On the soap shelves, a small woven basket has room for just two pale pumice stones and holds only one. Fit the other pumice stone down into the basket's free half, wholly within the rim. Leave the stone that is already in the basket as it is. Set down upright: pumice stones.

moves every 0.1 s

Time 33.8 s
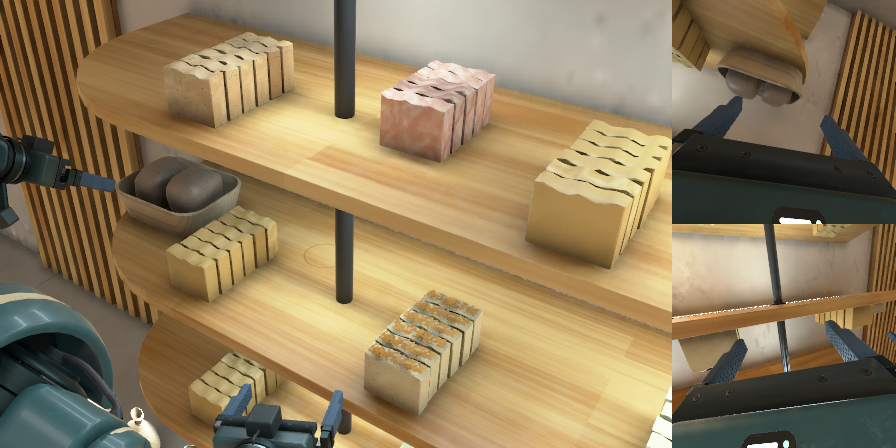C533 R487670412523519595403511521110e507620305 L399646503547559565415510552110e298607465

hold
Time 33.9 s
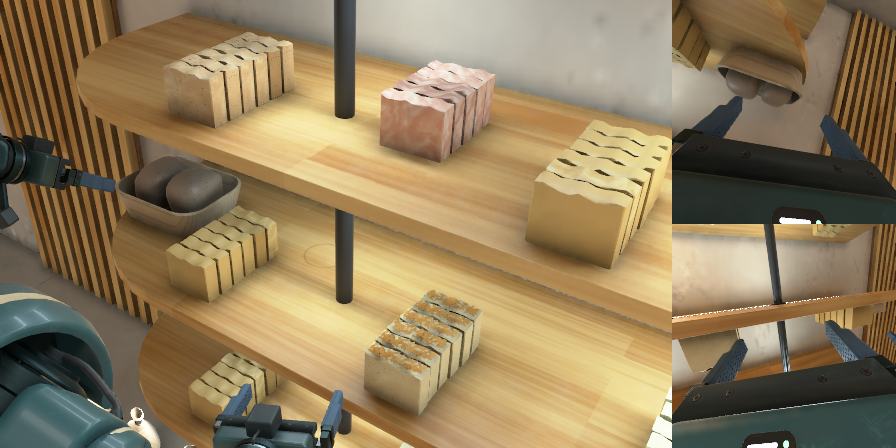C533 R487670412523519595403511521110e507620305 L399646503547559565415510552110e298607465

done
